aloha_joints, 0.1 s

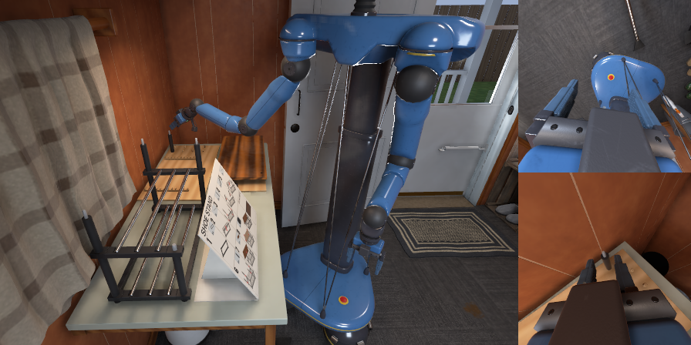R joints 81 32 73 4 -53 -4, 197 -923 961, 17 -77 -61, -98 -21 0, 36. L joints 6 -32 115 0 -83 0, 232 231 713, 0 0 -100, 10 -100 0, 94. Torso joints 675. Base. Camera 1058 438 1549, -65 -56 -50, -65 76 -1
[0.101, -0.550, 2.000, -0.001, -1.453, -0.002, 1.00, 1.422, 0.563, 1.269, 0.062, -0.924, -0.071, 0.38, 0.675, 0.000, 0.000, 0.000]

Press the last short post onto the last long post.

[0.101, -0.550, 2.000, -0.001, -1.453, -0.003, 1.00, 1.421, 0.563, 1.270, 0.062, -0.925, -0.070, 0.38, 0.675, 0.000, 0.000, 0.000]
